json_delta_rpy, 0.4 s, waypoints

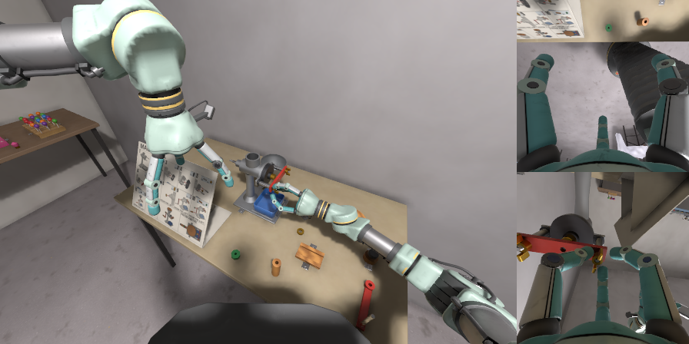R 594 -58 969, 50 87 0, -81 47 34, 29, tips 0 -24 147, 18 10 146, -19 11 146. L 398 147 1200, 0 0 -100, 0 -100 0, 142, tips 0 82 147, 71 -41 147, -71 -41 147. Base. Camera 111 1 1469, 76 1 -65, 1 -100 0

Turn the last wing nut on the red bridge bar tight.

{"right": {"position": {"x": -17.0, "y": 9.3, "z": -6.3}, "grip": 0.28, "thumb": {"thumb_x": 0.0, "thumb_y": -4.0, "thumb_z": 0.0}, "index": {"index_x": 5.5, "index_y": 4.4, "index_z": 0.0}, "middle": {"middle_x": -4.9, "middle_y": 2.7, "middle_z": 1.0}}, "left": {"position": {"x": -0.1, "y": 0.1, "z": 0.0}}}
